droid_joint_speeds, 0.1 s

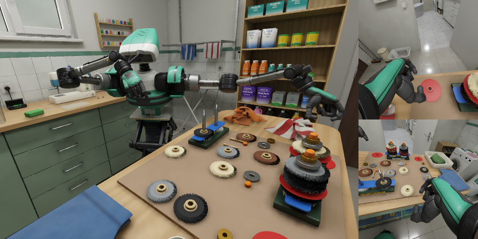R joints 111 25 -75 110 86 -66 68, 405 132 234, -20 36 -91, 86 51 1, 23, tips 16 20 106, 17 73 108, 6 43 74, -10 40 66, -22 39 60. L joints 73 84 -39 46 63 -63 47, 441 829 161, 42 -7 -91, -18 -98 -1, 24, tips 17 -20 106, 17 -74 108, 6 -44 74, -10 -40 66, -21 -39 60. Torso joints 214. Base. Camera 1133 423 413, -92 -18 -35, -18 98 -3

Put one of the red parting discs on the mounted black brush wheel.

[0.00, 0.00, 0.00, 0.00, 0.00, 0.00, 0.00, 0.75, 0.000, 0.000, 0.000, 0.000, 0.000, 0.000, 0.000, 0.000, 0.000, 0.000, 0.000, 0.000, 0.000, 0.000, 0.000, -0.74, 0.21, -0.37, 0.19, 0.65, 0.71, 0.30, 0.75, 0.000, 0.000, 0.000, 0.000, 0.000, 0.000, 0.000, 0.000, 0.000, 0.000, 0.000, 0.000, 0.000, 0.000, 0.000, 0.000, 0.000, 0.000, 0.00]
